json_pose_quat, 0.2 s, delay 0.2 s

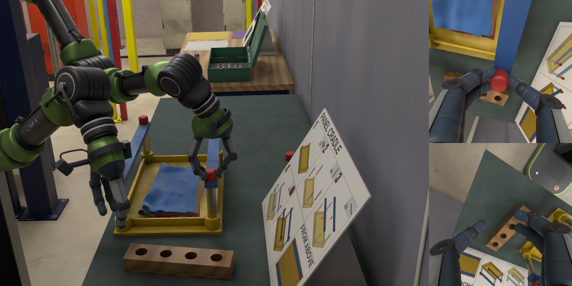R 421 -386 197, 0 0 -100, -59 81 0, 41, tips 0 -30 145, 12 29 147, -12 29 146. L 583 -150 159, -6 -5 -100, 99 13 -7, 16, tips 0 17 144, 12 -15 146, -12 -17 146. Base. Camera 671 -1145 668, -7 91 -40, 100 6 -4
{"right": {"position": [0.421, -0.386, 0.197], "rotation": [0.002, -0.309, 0.951, 0.001], "gripper": 0.041, "thumb": [0.000, -0.030, 0.145], "index": [0.012, 0.029, 0.147], "middle": [-0.012, 0.029, 0.146]}, "left": {"position": [0.583, -0.150, 0.159], "rotation": [0.005, -0.658, -0.752, 0.040], "gripper": 0.016, "thumb": [0.000, 0.017, 0.144], "index": [0.012, -0.015, 0.146], "middle": [-0.012, -0.017, 0.146]}, "base": [0.000, 0.000, 0.000]}

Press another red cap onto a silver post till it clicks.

{"right": {"gripper": 0.042, "thumb": [0.000, -0.029, 0.146]}, "left": {"position": [0.583, -0.150, 0.150], "rotation": [0.006, -0.658, -0.752, 0.040], "gripper": 0.001, "thumb": [0.000, -0.003, 0.136], "index": [0.012, 0.004, 0.138], "middle": [-0.012, 0.003, 0.137]}}
